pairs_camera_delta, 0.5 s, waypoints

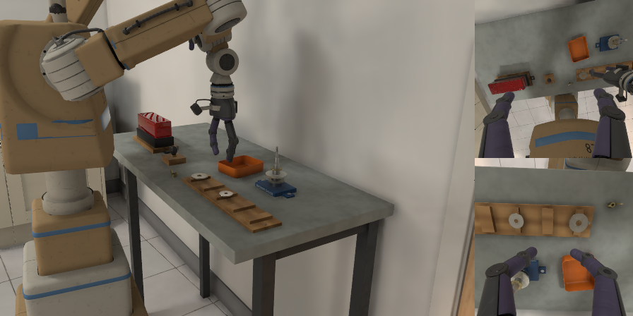R -38 -13 1162, 0 95 31, -51 -27 82, 54, tips 0 -36 146, 0 35 147. L -108 -317 1279, -1 95 31, 41 29 -87, 126, tips 0 75 146, 0 -74 147. Base. Camera 437, 1 -95 -31

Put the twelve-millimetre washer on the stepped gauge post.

R: position x=-64 y=+16 z=+32 rotation rx=+0.1 ry=-0.2 rz=+0.4 thumb thumb_x=+0 thumb_y=+0 thumb_z=+0 index index_x=+0 index_y=+0 index_z=+0 | L: position x=+0 y=+0 z=+0 rotation rx=+0.0 ry=+0.0 rz=-0.1 | base forward=+0 left=+0 turn_left=+0.0
